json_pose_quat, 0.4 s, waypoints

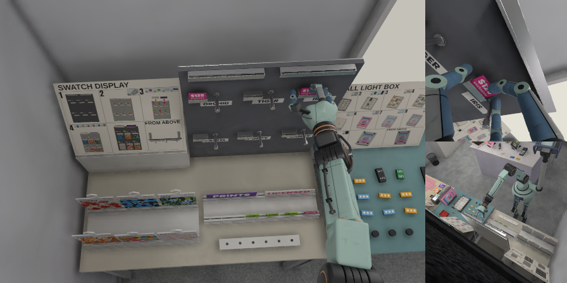R 766 -118 548, 98 0 -18, 9 -87 48, 57, tips 0 -55 146, -6 -3 134, -41 24 146. Base. Camera 207 200 1425, 41 -2 -91, -5 -100 0
{"arm": {"position": [0.766, -0.118, 0.548], "rotation": [0.160, 0.744, 0.192, 0.619], "gripper": 0.057, "thumb": [0.000, -0.055, 0.146], "index": [-0.006, -0.003, 0.134], "middle": [-0.041, 0.024, 0.146]}, "base": [0.000, 0.000, 0.000]}

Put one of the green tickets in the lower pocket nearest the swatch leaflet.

{"arm": {"position": [0.765, -0.118, 0.549], "gripper": 0.050, "thumb": [0.000, -0.050, 0.146], "index": [-0.005, -0.003, 0.134], "middle": [-0.038, 0.021, 0.146]}}
